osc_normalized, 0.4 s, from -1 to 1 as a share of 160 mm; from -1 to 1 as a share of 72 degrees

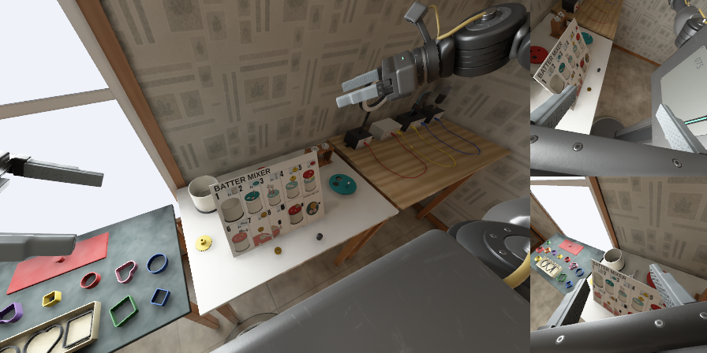R 439 -370 552, 61 60 -52, 68 -73 -4, 83. L 330 121 549, -11 -82 -56, -98 -2 21, 110. Base. Camera 123 -31 739, 62 -27 -74, -41 -91 0

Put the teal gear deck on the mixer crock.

[0.026, -0.286, -0.479, -0.009, 0.003, -0.032, 0.35, 0.000, 0.000, 0.000, 0.000, 0.000, 0.000, -1.00, 0.000, 0.000, 0.000]
